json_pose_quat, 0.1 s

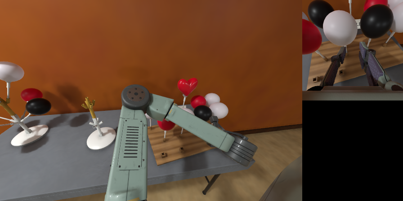R 449 -473 223, 76 -40 -51, -48 -87 -4, 34. Base. Camera 234 -45 644, 74 -42 -52, -50 -87 0
{"arm": {"position": [0.449, -0.473, 0.223], "rotation": [0.108, 0.840, -0.226, 0.482], "gripper": 0.034}, "base": [0.000, 0.000, 0.000]}

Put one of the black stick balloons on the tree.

{"arm": {"position": [0.442, -0.518, 0.192], "rotation": [0.129, 0.808, -0.212, 0.534]}}
